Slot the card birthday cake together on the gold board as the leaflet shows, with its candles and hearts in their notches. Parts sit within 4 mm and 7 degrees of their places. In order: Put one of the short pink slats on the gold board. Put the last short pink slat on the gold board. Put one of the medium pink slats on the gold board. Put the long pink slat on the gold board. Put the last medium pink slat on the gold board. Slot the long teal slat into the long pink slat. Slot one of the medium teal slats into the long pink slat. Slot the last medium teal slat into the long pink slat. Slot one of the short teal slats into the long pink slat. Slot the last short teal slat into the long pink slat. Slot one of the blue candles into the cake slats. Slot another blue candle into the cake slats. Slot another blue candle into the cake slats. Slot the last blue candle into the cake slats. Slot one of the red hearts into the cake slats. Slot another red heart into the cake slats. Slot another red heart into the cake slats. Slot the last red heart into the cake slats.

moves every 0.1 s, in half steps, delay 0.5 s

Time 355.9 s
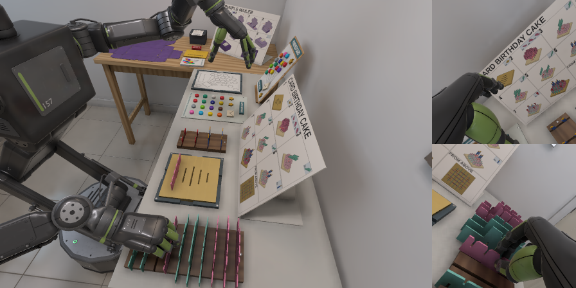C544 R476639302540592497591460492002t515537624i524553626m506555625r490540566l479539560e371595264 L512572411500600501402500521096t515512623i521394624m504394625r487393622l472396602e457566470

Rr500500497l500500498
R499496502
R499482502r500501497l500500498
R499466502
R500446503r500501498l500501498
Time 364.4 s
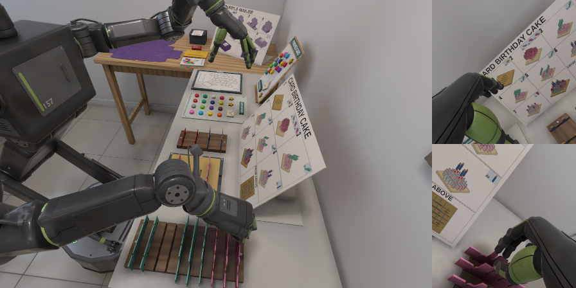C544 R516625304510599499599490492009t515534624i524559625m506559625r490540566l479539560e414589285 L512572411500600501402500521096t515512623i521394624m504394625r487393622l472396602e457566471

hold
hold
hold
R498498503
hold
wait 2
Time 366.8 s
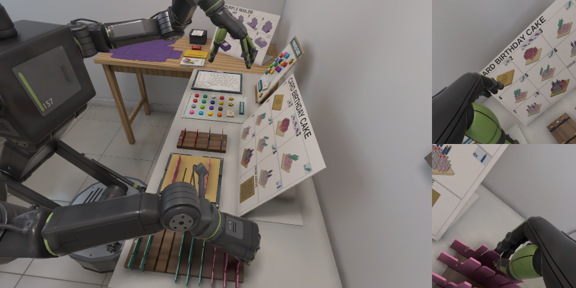C544 R519631298511599499599489492000t515538625i524553626m506553625r490540566l479539560e414591286 L512572411500600501402500521096t515512623i521394624m504394625r487393622l472396602e457566471

Rm500494497r500500497l500500498
hold
R497494500t501513496r500501497l500500498
R497482500
R499466502
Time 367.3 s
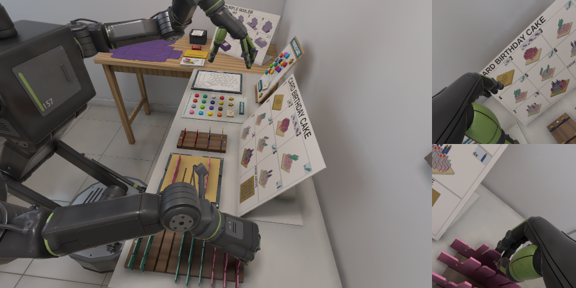C544 R519631298511599499599489492000t515540624i524553625m506553625r490540561l479539555e414591286 L512572411500600501402500521096t515512623i521394624m504394625r487393622l472396602e457566471

R499446502r499501499l500501499
R498428503
R494410508
R486404519i498493497m500493497r500501499l500501499e504466501
R466434547502500501500
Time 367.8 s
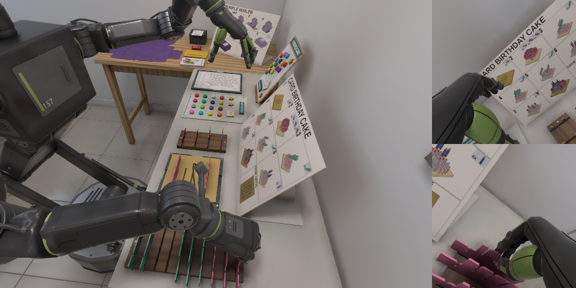C544 R519629298511599499599489492000t515540624i524553626m506553625r490541558l479539553e414590285 L512572411500600501402500521096t515512623i521394624m504394625r487393622l472396602e457566471

R450472572
R441502583503500500500
R440520585
R440528585
R441528588503500502500
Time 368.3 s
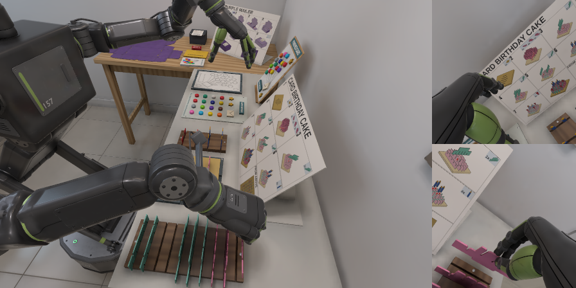C544 R517608301511599499599489492000t515541624i523553625m506553625r490542557l478540552e415582285 L512572411500600501402500521096t515512623i521394624m504394625r487393622l472396602e457566471

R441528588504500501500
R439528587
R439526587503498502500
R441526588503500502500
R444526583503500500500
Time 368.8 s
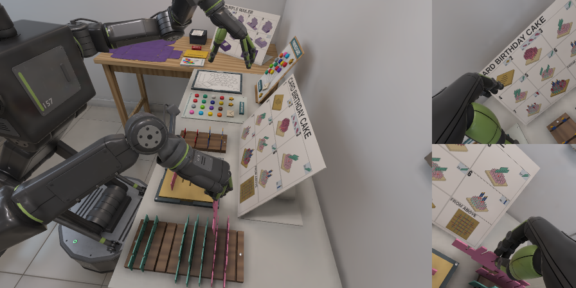C544 R501611324511599501599489492000t515541624i523553625m507553625r490542556l478541551e411584281 L512572411500600501402500521096t515512623i521394624m504394625r487393622l472396602e457566471

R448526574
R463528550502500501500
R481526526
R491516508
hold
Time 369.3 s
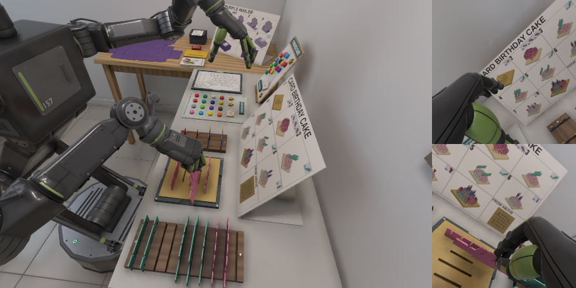C544 R486619345510599503599490491000t515541624i523552625m507552625r490542556l478541551e413589284 L512572411500600501402500521096t515512623i521394624m504394625r487393622l472396602e457566471

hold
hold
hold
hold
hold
